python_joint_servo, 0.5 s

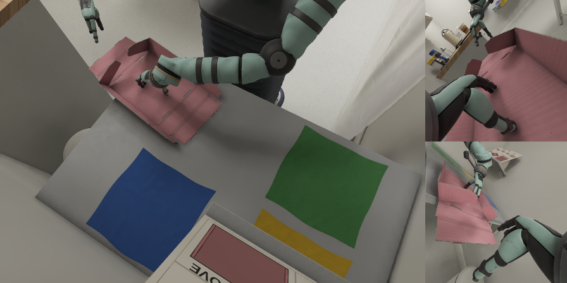R joints -20 53 10 92 131 -57 -64, 330 -449 854, 28 25 -93, 73 57 37, 61, tips 13 -11 103, 13 89 104, 5 37 62. L joints 53 1 -63 62 77 -57 -14, 400 -164 814, 1 -2 -100, -7 100 -2, 75, tips 14 2 104, 18 -86 105, 3 -86 105. Torso joints 315. Base. Camera 718 282 1598, -30 -21 -93, -51 86 -3
right.servo_j([-0.355, 0.921, 0.172, 1.601, 2.292, -0.994, -1.115])
right.gripper.move(0.061)
right.move_thumb(0.013, -0.011, 0.103)
right.move_index(0.013, 0.089, 0.104)
right.move_middle(0.005, 0.037, 0.062)
left.servo_j([0.921, 0.023, -1.094, 1.085, 1.336, -0.990, -0.237])
left.gripper.move(0.075)
left.move_thumb(0.014, 0.002, 0.104)
left.move_index(0.018, -0.086, 0.105)
left.move_middle(0.003, -0.086, 0.105)
torso.move(0.315)
base.move(0.000, 0.000, 0.000)

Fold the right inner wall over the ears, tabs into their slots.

right.servo_j([-0.130, 0.771, 0.212, 1.097, 2.606, -1.549, -1.401])
right.move_thumb(0.013, -0.011, 0.104)
right.move_middle(0.005, 0.037, 0.063)
left.servo_j([0.922, 0.010, -1.101, 1.053, 1.336, -0.993, -0.242])
left.move_thumb(0.015, 0.002, 0.104)
